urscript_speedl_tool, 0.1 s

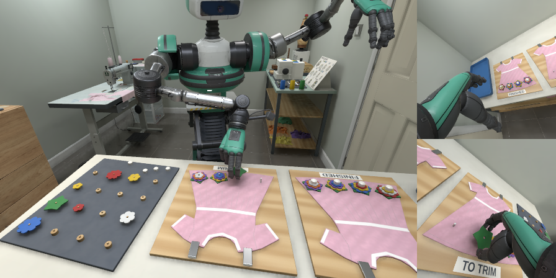R 82 414 581, 0 100 -2, -33 -2 -94, 52, tips 15 13 124, 24 80 125, 6 80 125, -10 42 56, -22 42 51. L 462 43 702, 0 100 0, -13 0 99, 96, tips 15 12 123, 21 -106 124, 4 -106 125, -13 -107 122, -28 -104 102. Base. Camera 1264, -1 45 89, 100 3 0

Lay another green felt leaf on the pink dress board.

speedl(in_tool([0.012, 0.005, 0.019, 0.00, 0.00, 0.00]), a=5) # right
rq_move(157) # right
set_thumb([0.000, 0.000, 0.000]) # right
set_index([0.000, 0.000, 0.000]) # right
set_middle([0.000, 0.000, 0.000]) # right
set_ring([0.000, 0.000, 0.000]) # right
set_little([0.000, 0.000, 0.000]) # right
speedl(in_tool([0.000, 0.000, 0.000, 0.00, 0.00, 0.00]), a=5) # left
rq_move(0) # left
set_thumb([0.000, 0.000, 0.000]) # left
set_index([0.000, 0.000, 0.000]) # left
set_middle([0.000, 0.000, 0.000]) # left
set_ring([0.000, 0.000, 0.000]) # left
set_little([0.000, 0.000, 0.000]) # left
set_base([0.000, 0.000, 0.00])
